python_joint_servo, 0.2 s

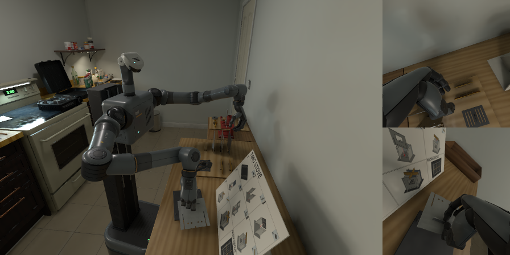R joints 47 76 -60 121 58 -98 132, 511 -318 62, -6 16 -99, 22 -96 -17, 0, tips 17 39 107, 24 51 109, 6 45 63, -14 43 57. L joints 70 49 -42 81 83 -102 72, 635 156 246, -46 -42 -78, -74 -30 60, 28, tips 17 -24 123, 25 -68 124, 6 -69 124, -15 -70 121. Torso joints 668. Camera 667 -893 710, -25 87 -42, 96 28 2
right.servo_j([0.812, 1.333, -1.055, 2.114, 1.012, -1.716, 2.306])
right.gripper.move(0.000)
right.move_thumb(0.017, 0.039, 0.107)
right.move_index(0.024, 0.051, 0.109)
right.move_middle(0.006, 0.045, 0.063)
right.move_ring(-0.014, 0.043, 0.057)
left.servo_j([1.229, 0.848, -0.730, 1.416, 1.447, -1.784, 1.260])
left.gripper.move(0.028)
left.move_thumb(0.017, -0.024, 0.123)
left.move_index(0.025, -0.068, 0.124)
left.move_middle(0.006, -0.069, 0.124)
left.move_ring(-0.015, -0.070, 0.121)
torso.move(0.668)

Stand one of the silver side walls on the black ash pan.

right.servo_j([0.812, 1.334, -1.054, 2.118, 1.012, -1.718, 2.309])
right.move_thumb(0.022, 0.056, 0.097)
right.move_index(0.023, 0.033, 0.094)
left.servo_j([1.305, 0.736, -0.738, 1.212, 1.473, -1.794, 1.286])
left.gripper.move(0.023)
left.move_thumb(0.017, -0.029, 0.123)
left.move_index(0.025, -0.066, 0.124)
left.move_middle(0.006, -0.067, 0.124)
left.move_ring(-0.015, -0.069, 0.121)
